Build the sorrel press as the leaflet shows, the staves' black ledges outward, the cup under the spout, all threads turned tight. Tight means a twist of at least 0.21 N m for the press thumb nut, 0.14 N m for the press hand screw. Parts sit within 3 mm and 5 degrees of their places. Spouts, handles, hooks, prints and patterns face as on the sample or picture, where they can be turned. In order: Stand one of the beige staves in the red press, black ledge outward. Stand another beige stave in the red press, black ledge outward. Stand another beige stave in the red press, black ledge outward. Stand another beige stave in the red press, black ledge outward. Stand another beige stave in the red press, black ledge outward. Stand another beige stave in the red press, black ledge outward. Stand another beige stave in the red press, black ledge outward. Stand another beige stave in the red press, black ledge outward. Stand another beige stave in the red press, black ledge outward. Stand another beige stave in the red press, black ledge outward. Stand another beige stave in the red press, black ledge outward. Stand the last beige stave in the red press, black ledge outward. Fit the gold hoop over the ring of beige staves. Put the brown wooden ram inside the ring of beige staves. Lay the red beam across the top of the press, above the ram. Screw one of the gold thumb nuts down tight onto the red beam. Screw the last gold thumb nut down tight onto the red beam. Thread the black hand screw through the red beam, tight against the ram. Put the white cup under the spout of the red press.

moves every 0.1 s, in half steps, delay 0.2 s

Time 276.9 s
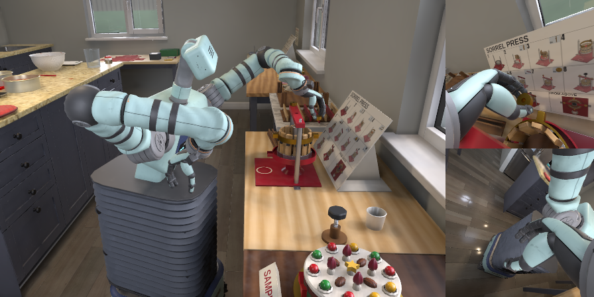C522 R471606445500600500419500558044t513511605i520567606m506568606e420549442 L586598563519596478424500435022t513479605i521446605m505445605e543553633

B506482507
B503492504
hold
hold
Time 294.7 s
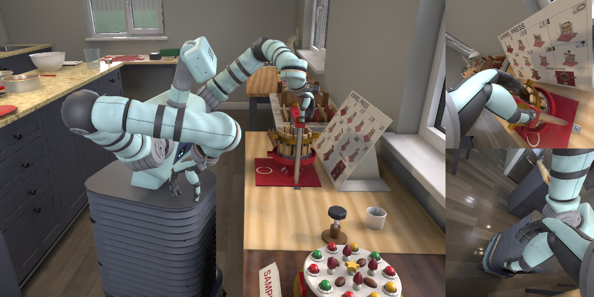C522 R475606436500600500417500556044t513511605i520567606m506568606e424549428 L568591539501600500444500417045t514489604i520432605m505432605e536539591

Lt498498500
L499498504t498498500
Lt499499500i500503500m500502500
L496496499500502500500i500505500m500504500
L493496496500506500500i500505500m500504500
L492496493i500505500m500504500
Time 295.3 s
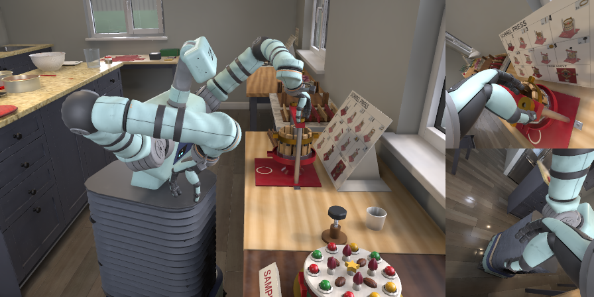C522 R475606436500600500417500556044t513511605i520567606m506568606e424549428 L565591539500600500444500417045t513490604i520433605m505433605e536539592

L492498493i500505500m500504500
L494498498500502500500i500505500m500504500
L497498500i500505500m500504500
Li500505500m500504500
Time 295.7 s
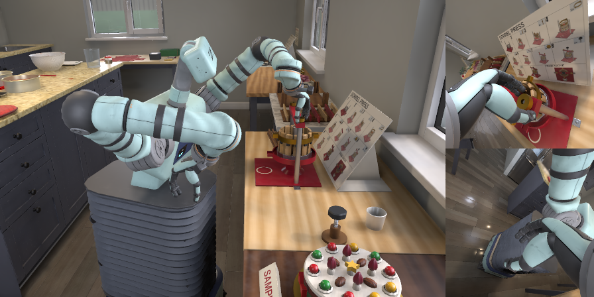C522 R475606436500600500417500556044t513511605i520567606m506568606e424549428 L564591537500600500442500419039t512490604i520439605m505438605e535539591

Li500505500m500504500
L499496504500502500500i500505500m500504500
Li500500499m500504501
Li500499499m500504500
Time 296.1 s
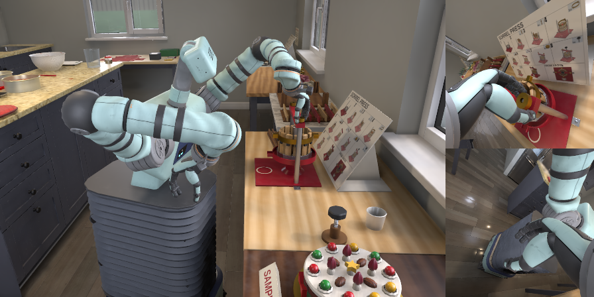C522 R475606436500600500417500556044t513511605i520567606m506568606e424549428 L564591537500600500441500419033t512489604i520445606m505443605e535539591

Lt500497500i500502500m501500500
Lt501489499i499506499m500503498
L497498500500506500500t502479496i498511497m500508496
L497498500500522500500t503470491i498516494m499513494e511510515
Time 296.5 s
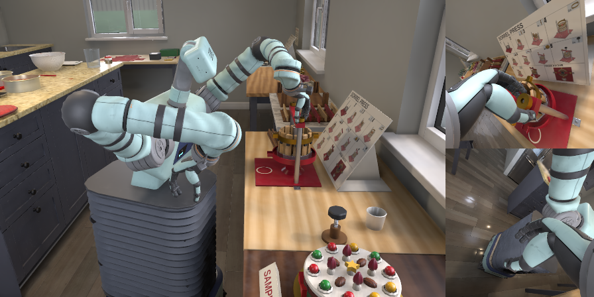C522 R475606436500600500417500556044t513511605i520567606m506568606e424549428 L564591537500600500440500420031t512489604i520445605m505445606e535539591

L497496500500540500500t502474491i498516494m499514494
L497496503499548502500t501476492i497517494m499515494
L497496503499550502500t500479493i497514495m500513495
L499496502500550500500t499478493i497515495
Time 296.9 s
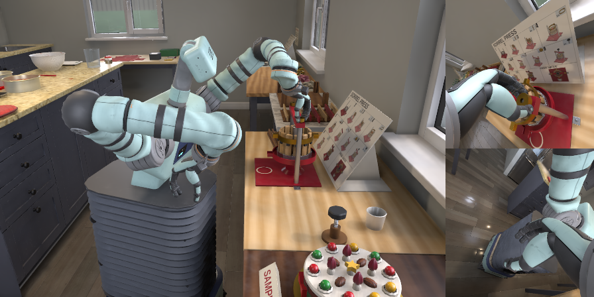C522 R475605436500600500417500556044t513511605i520567606m506568606e424549428 L564591537500600501428501430019t515479604i521449605m505447604e537540594

L497496500498552499500t498474490i498517493m500513494
L497498500498552499500t497473490m499513494
L497498500500550500500i497517493
L497496500500550503500
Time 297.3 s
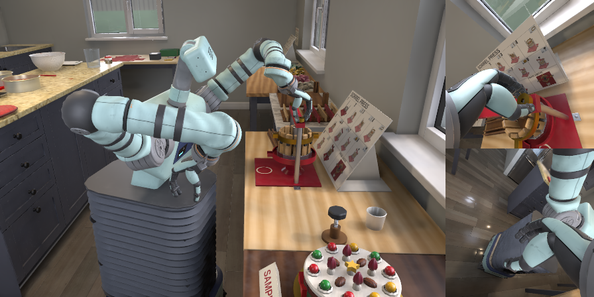C522 R475605436500600500417500556044t513511605i520567606m506568606e424549428 L564591537500600500408500462019t517479604i520449605m506448605e538542603

L497496500499550502500
L496496502500550500500t494473490
L496496502500548500500
L496498502500538500500t490474490i496518493
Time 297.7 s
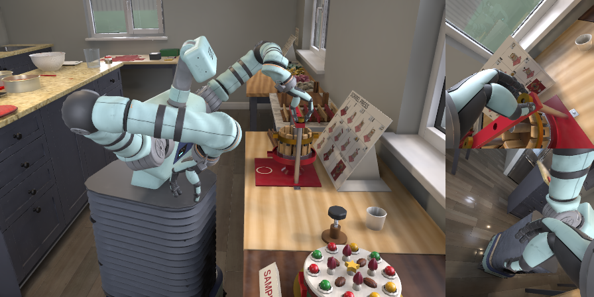C522 R475606436500600500417500556044t513511605i520567606m506568606e424549428 L564591537500600500400500498017t520479604i521449605m504449604e539545612

L496496502500526500500
L496496502500498500500t487474489
hold
Lt486474489i499519492
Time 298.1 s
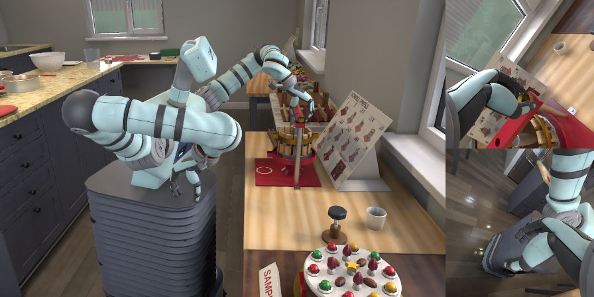C522 R475606436500600500417500556044t513511605i520567606m506568606e424549428 L564591537500600500403500526017t522478604i519448606m504450604e539549618

hold
Lt485474489
Lt490477491i495514495m501511495
L499496504500498500500t495491498i497504499m501505498
